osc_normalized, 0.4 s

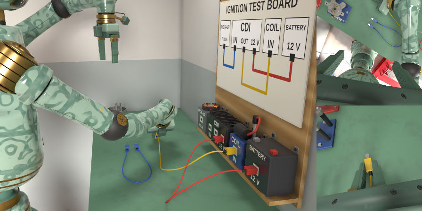R 623 20 830, 20 68 -71, 96 -27 1, 15. L 413 -1 1176, 0 0 -100, 0 -100 0, 110. Base. Camera 16 -1015 1291, 49 83 -26, 86 -51 -1

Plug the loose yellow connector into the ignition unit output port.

[0.027, -0.090, 0.190, -0.094, -0.237, -0.263, 1.00, 0.000, 0.000, 0.000, 0.000, 0.000, 0.000, -1.00, 0.000, 0.000, 0.000]
